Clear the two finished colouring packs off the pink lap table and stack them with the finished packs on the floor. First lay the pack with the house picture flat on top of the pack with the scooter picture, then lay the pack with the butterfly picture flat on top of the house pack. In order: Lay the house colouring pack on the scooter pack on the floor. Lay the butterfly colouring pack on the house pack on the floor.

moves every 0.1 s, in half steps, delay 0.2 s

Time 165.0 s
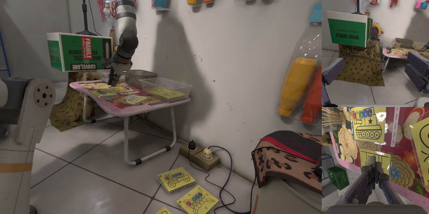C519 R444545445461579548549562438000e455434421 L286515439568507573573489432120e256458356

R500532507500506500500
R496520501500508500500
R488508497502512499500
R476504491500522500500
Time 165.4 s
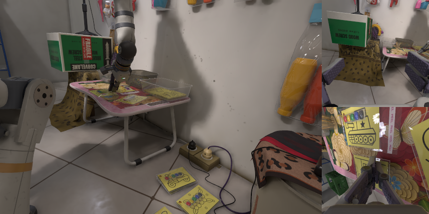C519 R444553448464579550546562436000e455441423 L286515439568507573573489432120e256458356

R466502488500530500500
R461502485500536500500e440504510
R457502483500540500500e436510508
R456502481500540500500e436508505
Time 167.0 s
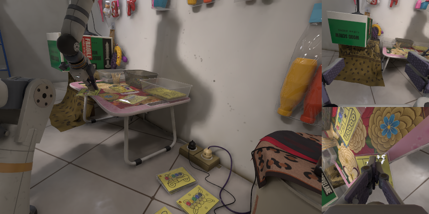C519 R420547438508576564491565424000e431442425 L286515439568507573573489432120e256459355

R458492464524526495540e455576497
R464498472519520496533e457564493
R476500481513512498500e472548493
R487502490e490526497
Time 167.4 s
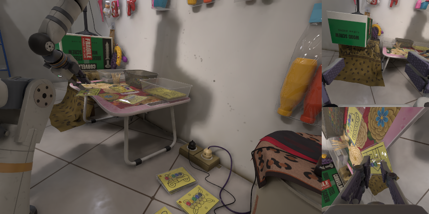C519 R412544431523565572481576438044e424456424 L286515439568507573573489432120e256459355

R496502495502502499500
hold
hold
hold
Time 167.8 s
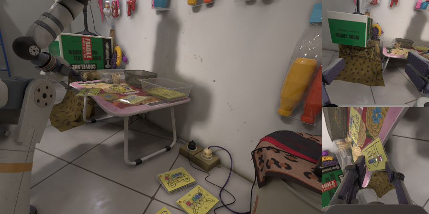C519 R409544429527562574479579442044e422460424 L286515438568507573573489432120e256459355

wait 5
R503500500500494500500
R506502501500488500500
R512504499500478500500
R516506498501468502500e521500504
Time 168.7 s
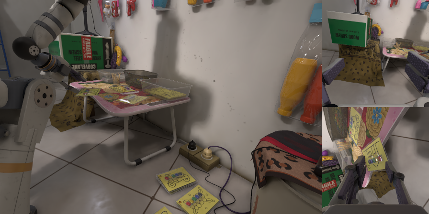C519 R410544429524562575481579441044e423459424 L286515439568507573573489432120e256459355

R518506497501464502500e532504506
R518510497500464500500e527506502
R513520498506470498500
R510530500510478500500e509544496
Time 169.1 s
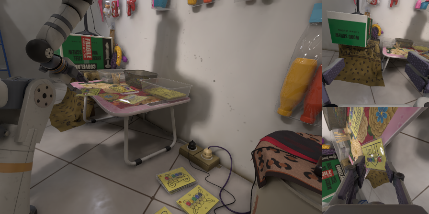C519 R413545429506561579494579439044e428459425 L286515439568507573573489432120e256459355

R504534509513488500500e518554494
R503532520513496500500e515546494
R499524528508500501500
R500514533503500500460
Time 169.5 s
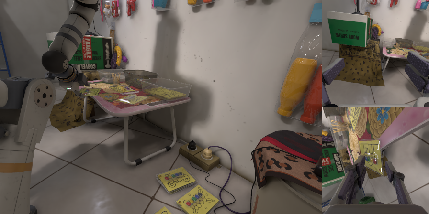C519 R415551430495555583503583445044e430469424 L286515439568507573573489432120e256459355

R499506528500500500460
R499502518500500500460
R500500510
R500500503
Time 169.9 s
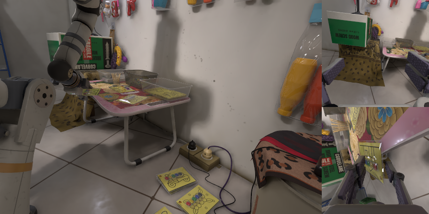C519 R414554436495553585502585447044e431468424 L286515439568507573573489432120e256459355

R500500500500500500465
hold
hold
hold
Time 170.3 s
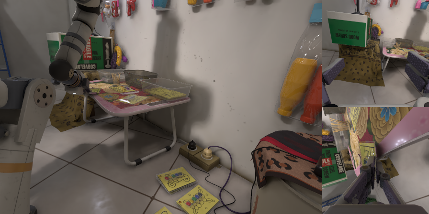C519 R414554437495553585502585447001e431468424 L286515439568507573573489432120e256459355

hold
hold
hold
R500488503497500500500
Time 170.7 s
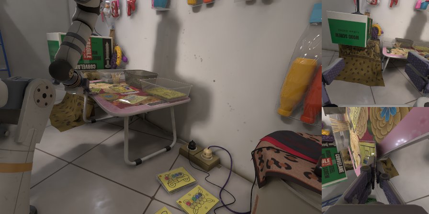C519 R414554437495553585502585447001e431468424 L286515439568507573573489432120e256459355

R499474506
R498450511494500499500
R499432516494500499500
R500418520
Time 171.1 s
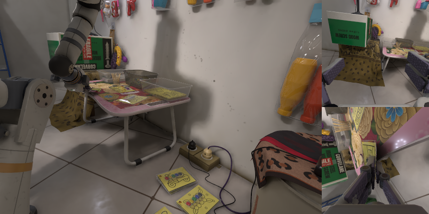C519 R414549438495555583503584445001e432461425 L286515439568507573573489432120e256459355

R498416521503500500500e505410496
R499426518507502500500e501426494
R498442514507502500500
R500466510
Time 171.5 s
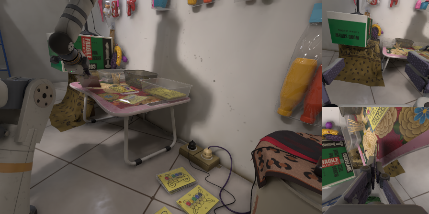C519 R414532442496555583503583445001e434442425 L286515439568507573573489432120e256458355

R499486506503500500500
R500496503
hold
hold
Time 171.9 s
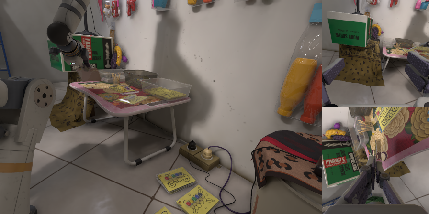C519 R414527443496553584503585447001e434439424 L286515439568507573573489432120e256459355

hold
hold
hold
hold
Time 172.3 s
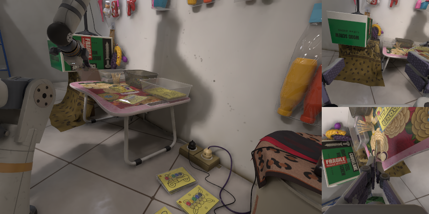C519 R414527443496553585503585447001e434439424 L286515439568507573573489432120e256459355

hold
R503500500
R514500499503496500500
R531500501506490501500
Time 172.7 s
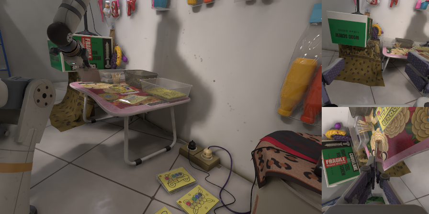C519 R414527443496553585503585447001e434439424 L286515439568507573573489432120e256459355

R561500504511480504500
R585498503515474504500
R601494494514472505500e562514499
R604492484511472504500e558516497
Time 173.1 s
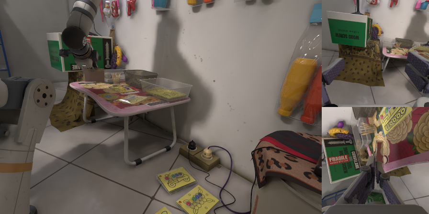C519 R426527444483547587508588454001e443440425 L286515439568507573573489432120e256459355

R604490472507476502500
R600486460503480500500
R596484448497484500500e580500477
R590486440494488499500e584494472
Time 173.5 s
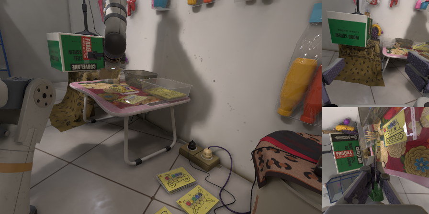C519 R448525438466542584514591460001e455443423 L286515439568507573573489432120e256459355

R584486432492494499500e585486463
R583486424489498496500e574490462
R580486420488502494500
R574490419485506494500
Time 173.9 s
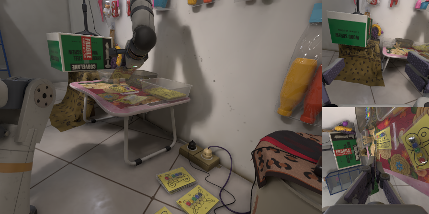C519 R466521423462548579517588455001e473441416 L286515438568507573573489432120e256459355

R572490416484510495500e555490461
R569490415484516495500e558486454
R570492414484522495500
R572496416484526495500
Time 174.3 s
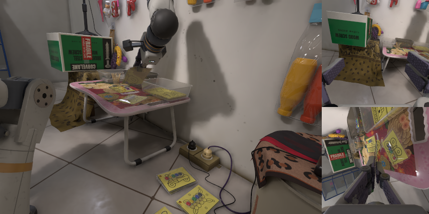C519 R482519405470558576516582444001e484439408 L286515439568507573573489432120e256459355

R570502424484530495500
R570508430484534495500
R564518439485536496500
R559528448488538497500
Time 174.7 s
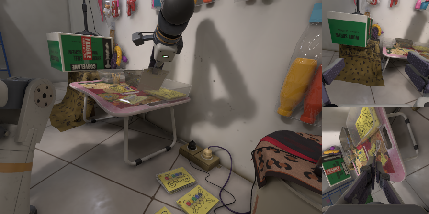C519 R496519388487567573506574433001e492442401 L286515439568507573573489432120e256459355

R551538461488540497500
R542548473489540498500
R535558483490540500500e510522490
R531564491493540500500
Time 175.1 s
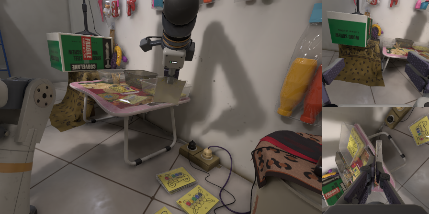C519 R507526379507573568487568428001e497445395 L286515439568507573573489432120e256459355

R526568498494542499500
R522574503494542499500
R518580507494542499500
R516582511497540500500
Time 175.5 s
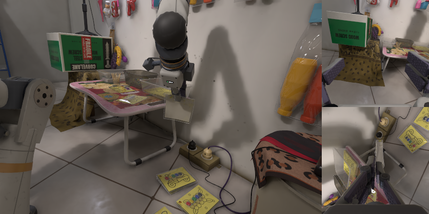C519 R513541378526575560466566433001e501449391 L286515439568507573573489432120e256459355

R515586514499540498500
R515590516499540498500
R515592516499540498500e509556473
R513592518497540500500e496568491
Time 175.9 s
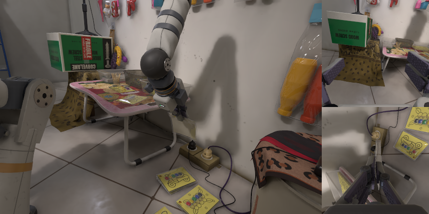C519 R516559381544575550449566445001e505457382 L286515438568507573573489432120e256459355

R512592519497538500500e481574512
R510588517500536500500e471572525
R505568514500528500500
R502544509500518500500
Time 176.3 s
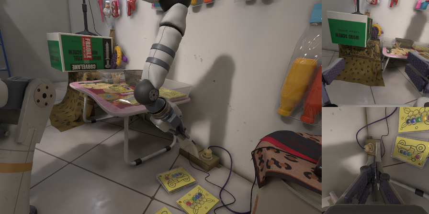C519 R520579384557574535437567461001e502473383 L286515439568507573573489432120e256459355

R499520506
hold
hold
hold
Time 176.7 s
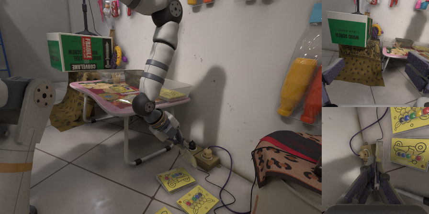C519 R520585385560574531434567467001e499478385 L286515439568507573573489432120e256459355

hold
hold
hold
hold
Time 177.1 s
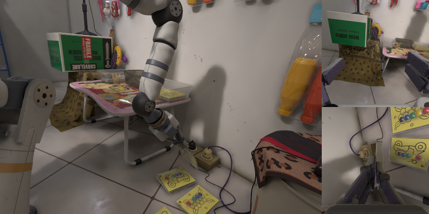C519 R520584385560574531434567466001e499478385 L286515439568507573573489432120e256459355

hold
hold
hold
hold
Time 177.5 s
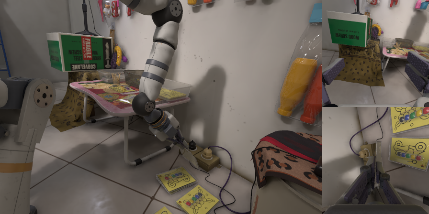C519 R520584385560574531434567466001e499478385 L286515439568507573573489432120e256459355

hold
hold
R500508500500502497500
R500516500502502493500
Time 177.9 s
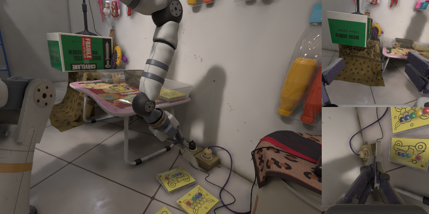C519 R520584385560574531434567466001e499478385 L286515439568507573573489432120e256459355

R495526496504500489500
R488534491506500488500
R478536487506500491500
R471532485504500495500
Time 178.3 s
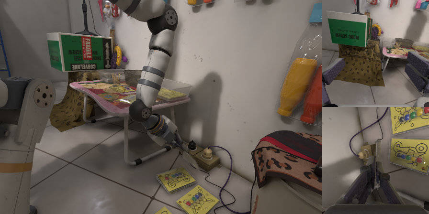C519 R519590384565569533439573469001e494487386 L286515439568507573573489432120e256459355

R467532483
R468534481502500499500
R471538485
R476538488
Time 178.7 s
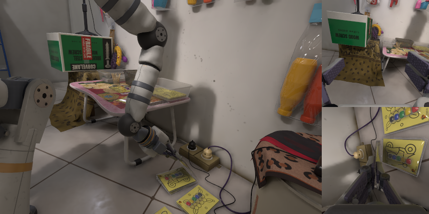C519 R513597381567566534441575470001e487497385 L286515439568507573573489432120e256459355

R477542490499500498500
R481544492
R487542492
R491536494500500500510
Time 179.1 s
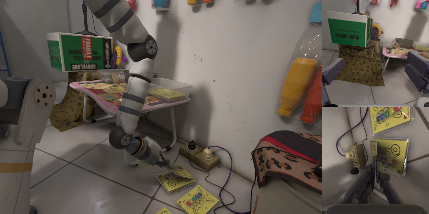C519 R508606379568565534442576471001e480506382 L286515439568507573573489432120e256459355

R493526498502500499509
R496514498
R499506498
hold
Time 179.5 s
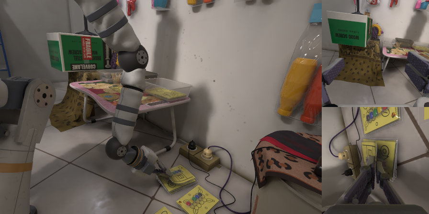C519 R507611378569564535443577471004e475511379 L286515439568507573573489432120e256459355

hold
hold
hold
hold
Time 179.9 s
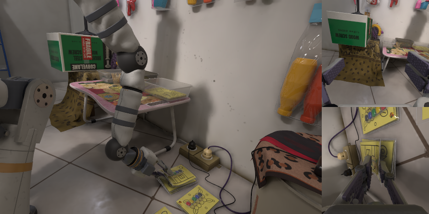C519 R507612378568564535443577471015e475511379 L286515439568507573573489432120e256459355

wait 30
R492500496
R483500490
R471498485498500501500
R464492482498498501500
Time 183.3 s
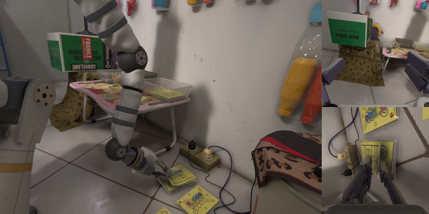C519 R506612377568564534442577471015e475511379 L286515439568507573573489432120e256459355

R473472488496492505500
R492448493494484509485
R514422505491478512500
R528406514490474513500
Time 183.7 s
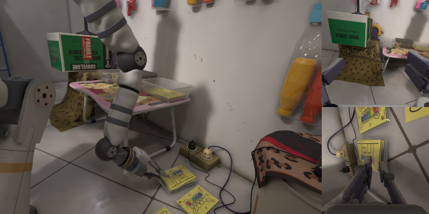C519 R500607374565567536441574467015e479507382 L286515439568507573573489432120e256459355

R533396523488472514500e575388533
R528396527490472513500e563382527
R519394536490474510500e551374527
R511398544492476509500e532372529
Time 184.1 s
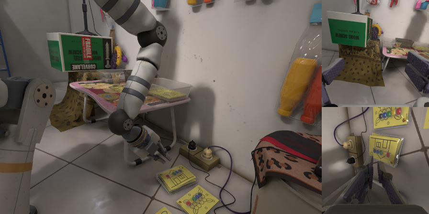C519 R505588378551576540442565450000e494484389 L286515439568507573573489432120e256459355

R503402553492480509500e509374536
R497408560490482507500e488376544
R491410567490482507500e469378549
R484412572492482506500
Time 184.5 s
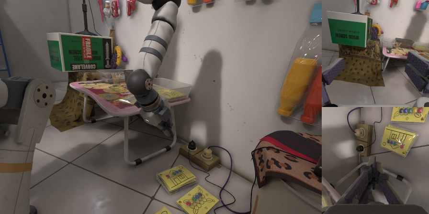C519 R506567387538583542446556437000e497457396 L286515439568507573573489432120e256459355

R476422578494484505500
R467434583492486503500e412412556
R455450587494488502500e383440574
R444466588500490500500e390462561
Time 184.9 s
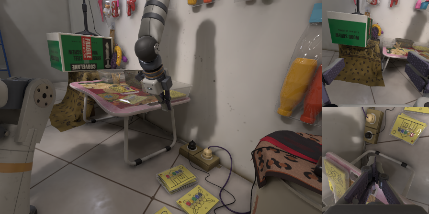C519 R502549402528587540452549428000e484435406 L286515439568507573573489432120e256459355

R432482586508492497500e408484544
R426492581512494493500e413502538
R423494571517496492500e415510534 Le501498504
R428494557517498492500
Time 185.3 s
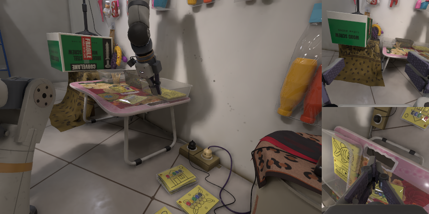C519 R489543420526586543457550425000e462430418 L286515439568507573573489432120e256459355

R448494537515498494500
R468498521510498497500
R486498508
hold
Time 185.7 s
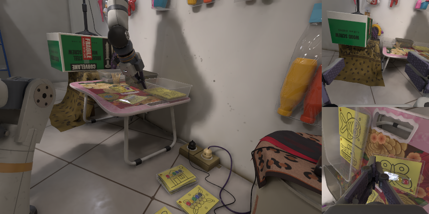C519 R476542431530580552461560430000e450432422 L286515438568507573573489432120e256458356

R500500500
hold
R501502502
R505508506500498500500
R507518512502496499500
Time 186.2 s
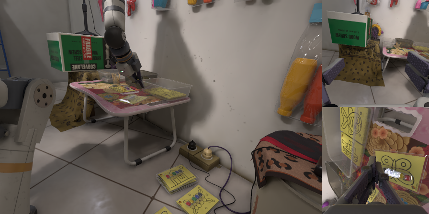C519 R475542431530579553461561431000e450432422 L286515439568507573573489432120e256458356

R512532519502492499500
R513542523500490500500
R510540520500492500500
R507532512
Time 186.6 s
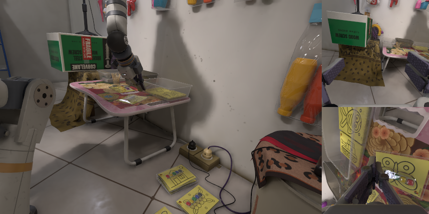C519 R477547435528579555465562430000e453439423 L286515439568507573573489432120e256458356

R498520501500502500500e491526504
R492512493500506500500e482514506
R481506484500512500500e475508507
R469504473500520500500e472506506
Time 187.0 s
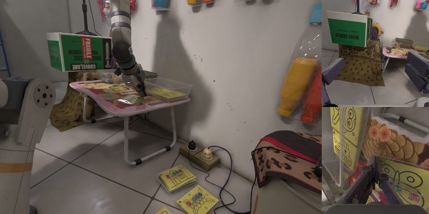C519 R478553437527579556465562429000e452444424 L286515439568507573573489432120e256458356

R462504466498526501500e464508505
R459504466498528501500e461506505
R457504463498530501500
R457504463497530500500
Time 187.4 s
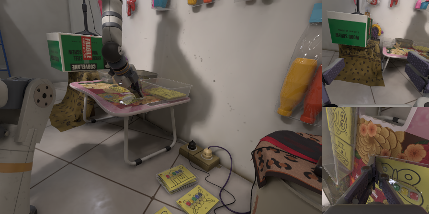C519 R472553431535578552456563436000e445445425 L286515438568507573573489432120e256458356

R457504463497530500500
R458504461498528501500
R458504461498528501500
R457504463498530501500
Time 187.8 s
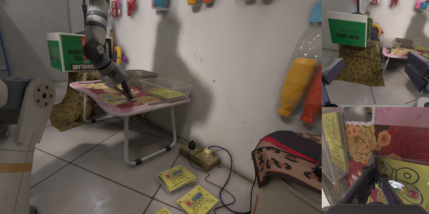C519 R463553424546578543443563447000e437446425 L286515439568507573573489432120e256458356

R458504464498530501500
R461504465498528501500
R468504471498522501500
R476502478497516502500e497504500
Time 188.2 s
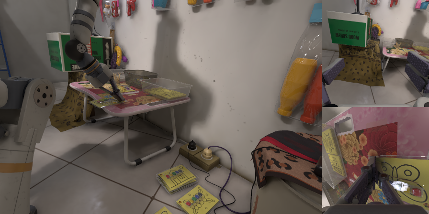C519 R454553417554578533433563460000e431447425 L286515439568507573573489432120e256458356

R486494488e510496500
R491484494499504498540e516492501
R481470494502502493540
R464462492504500489540e478490497
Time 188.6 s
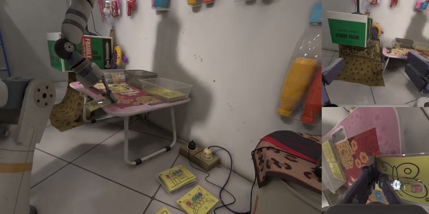C519 R450552413556579527429562466000e432446425 L286515439568507573573489432120e256458356

R439466486508498484540e470524497
R421478482512500479524e467558500
R416488478510500477500e458580494
R424496480509500478500e457578490
